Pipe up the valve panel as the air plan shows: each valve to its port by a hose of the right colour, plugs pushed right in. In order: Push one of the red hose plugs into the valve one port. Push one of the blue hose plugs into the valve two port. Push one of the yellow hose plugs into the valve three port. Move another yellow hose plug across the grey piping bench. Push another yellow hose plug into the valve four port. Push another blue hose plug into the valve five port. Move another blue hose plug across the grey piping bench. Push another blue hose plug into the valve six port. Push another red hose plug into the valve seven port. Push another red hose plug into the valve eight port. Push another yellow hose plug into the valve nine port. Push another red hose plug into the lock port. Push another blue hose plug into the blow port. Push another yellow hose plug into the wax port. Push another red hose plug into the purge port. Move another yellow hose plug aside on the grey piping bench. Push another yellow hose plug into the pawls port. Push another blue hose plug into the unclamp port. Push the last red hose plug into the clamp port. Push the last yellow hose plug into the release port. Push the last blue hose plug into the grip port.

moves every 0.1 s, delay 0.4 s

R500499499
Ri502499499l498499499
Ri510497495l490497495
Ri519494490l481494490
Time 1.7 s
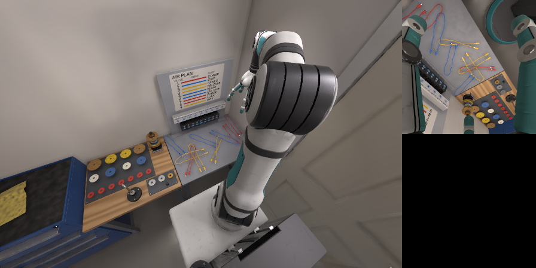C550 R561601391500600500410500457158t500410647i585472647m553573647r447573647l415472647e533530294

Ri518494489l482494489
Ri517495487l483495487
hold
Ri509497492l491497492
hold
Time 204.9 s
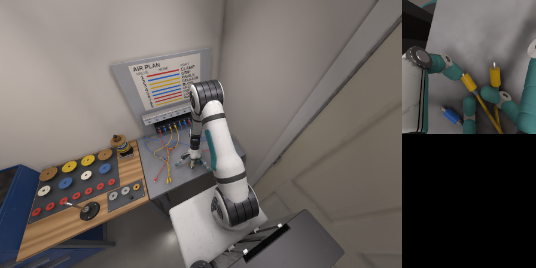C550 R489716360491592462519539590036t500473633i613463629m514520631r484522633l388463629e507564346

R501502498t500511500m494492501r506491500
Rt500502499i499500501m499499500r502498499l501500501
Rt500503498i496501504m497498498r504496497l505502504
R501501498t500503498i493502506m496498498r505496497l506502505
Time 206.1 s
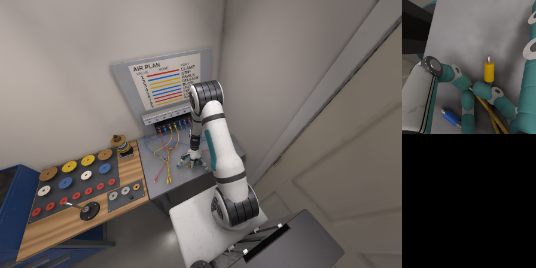C550 R489716360492592461518540590009t500489630i604466637m509508632r490511634l397466637e507565346

R501482500l498499499
R501481500t500499501m497501500l497499498
R501483499i501500499l497499498
R501489499l498499498
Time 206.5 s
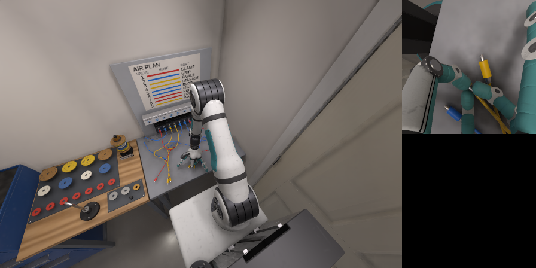C550 R489713360492592461518540590009t500489630i600467639m509508632r490511634l403469641e507562344

Ri502500499
Rl498500499
hold
R501501499
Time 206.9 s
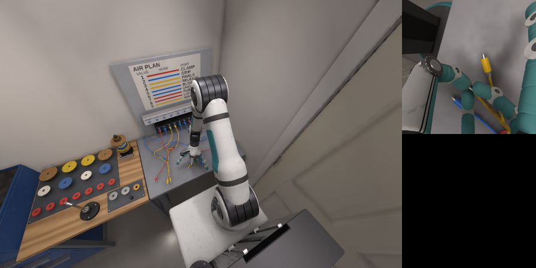C550 R489705360492592461518540590009t500489631i600468639m509508632r490511634l401468639e509557339

R501509499
R500517500
R500520500
R501519500
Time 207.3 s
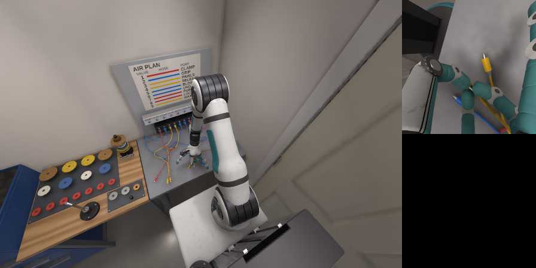C550 R489705360492592461518540590010t500489631i601467638m509508632r490511634l398467638e509557339

R501514499
R501509499
R501504500
R501501500
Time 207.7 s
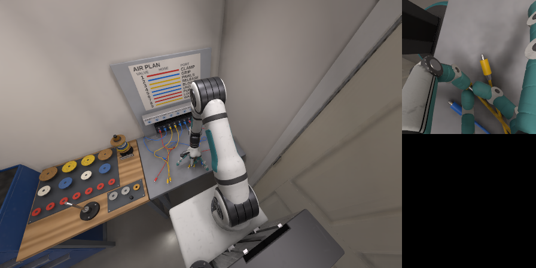C550 R489712360492592461518540590010t500489631i601467638m509508632r490511634l398467638e507563344

hold
hold
hold
Rt500497501i503499498m499503500r502500498l497499498
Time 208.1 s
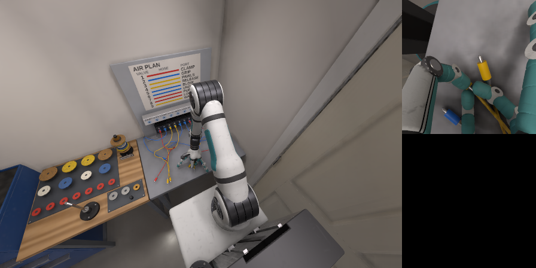C550 R489716360492592461518540590010t500489631i601467638m509508632r490511634l398467638e507565346

Rt500491501i508497494m503508500r498505498l492497494
Rt500488501i510496492m505511501r496508499l490496492
Ri508497493m505511501r496508500l492497493
Rm504509501
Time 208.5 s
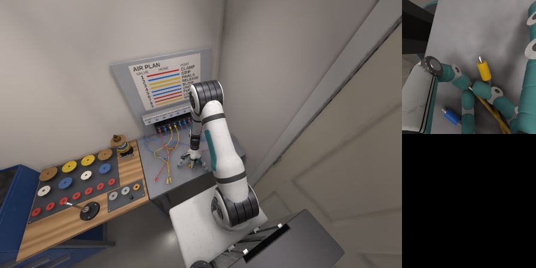C550 R489716360492592461518540590010t500489631i602467638m509508632r490511634l398467638e507565346

Rm503508501
Rm503507502
hold
Rm502506503
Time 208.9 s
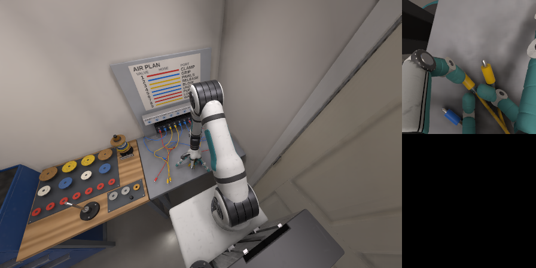C550 R489716360492592461518540590029t500477632i611464630m513516631r487519633l388464630e507565346

hold
R501498499m502505503
R501496500m502505503
R501491500m501504503
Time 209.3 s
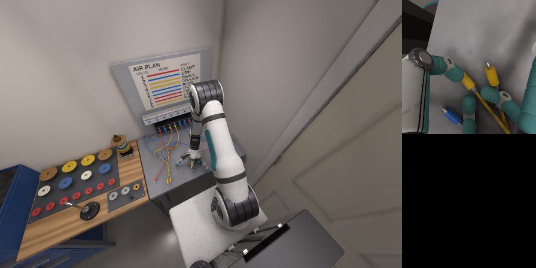C550 R489716360492592461518540590033t500476632i613463629m515519631r486520633l389464631e507565346

R501486501
R504482506m499498500
R508481513m499496498
R509483517m499496498
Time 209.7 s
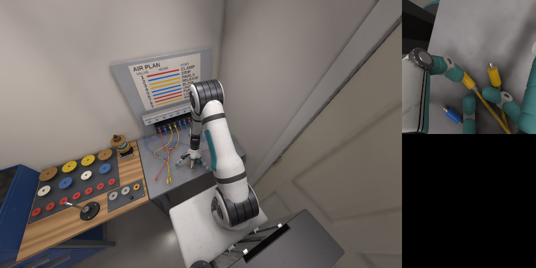C550 R489714360492592461518540590035t500476633i613463629m516523633r486520633l389464631e507563345

R508486516m499497499
R505491510
R503497503
hold
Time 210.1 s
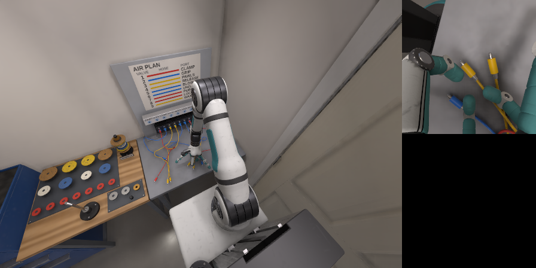C550 R491708363492592461518540590035t500476633i613463629m515523634r486520633l389464631e510560343

hold
R499502493500499500500t500498500m501501500r499501500
R497505486499498500500t500497500m501502500
R496508477500496500500
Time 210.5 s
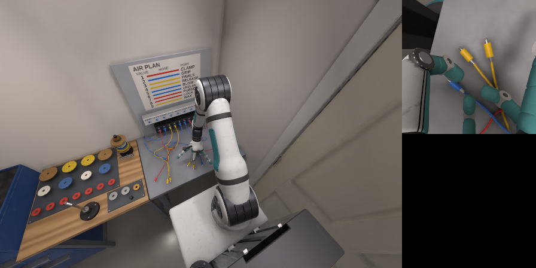C550 R493704368492592461518540590033t500476632i613463629m515520633r486520633l389464631e512559342

R495511470501494500500
R495511469501493501500
R496509472501494501500
R497508478501495500500
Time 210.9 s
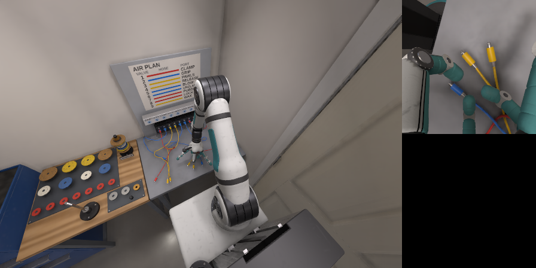C550 R492706364493591460516541590036t500474633i613463629m515521633r485521633l389464631e509559341

R498508484500496500500
R499509491499498500500
R500509496
R501507499
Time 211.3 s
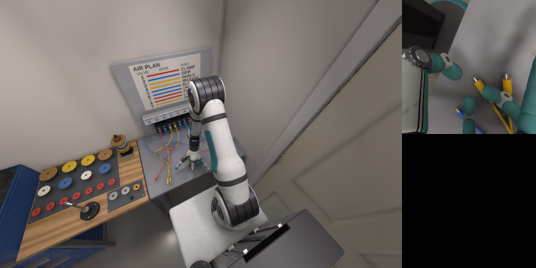C550 R490710352496592461508539592037t500473633i613463629m515522633r485521633l389464631e506558340

R501504501
R501501505
R501500509
R502500511
